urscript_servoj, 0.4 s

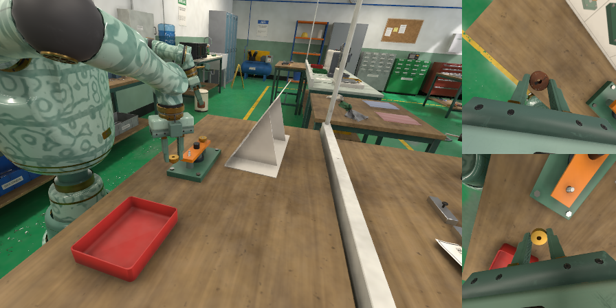R joints 108 36 -118 118 -113 80 -59, 399 -147 105, 0 0 -100, 90 44 0, 29. L joints 74 73 -74 126 93 -98 -81, 438 336 144, 33 8 -94, 25 -97 0, 35. Torso joints 355. Base. Camera 523 -742 425, 6 89 -46, 100 -4 6
servoj([1.8832, 0.6210, -2.0558, 2.0520, -1.9802, 1.3904, -1.0301]) # right
rq_move(188) # right
servoj([1.2854, 1.2689, -1.2892, 2.2069, 1.6270, -1.7180, -1.4185]) # left
rq_move(173) # left
set_torso([0.355])
set_base([0.000, 0.000, 0.0000])

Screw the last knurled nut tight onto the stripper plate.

servoj([1.9531, 0.4808, -2.0633, 1.9532, -1.8456, 1.3630, -1.8353]) # right
rq_move(203) # right
servoj([1.2863, 1.2697, -1.2886, 2.2085, 1.6282, -1.7191, -1.4176]) # left
rq_move(196) # left
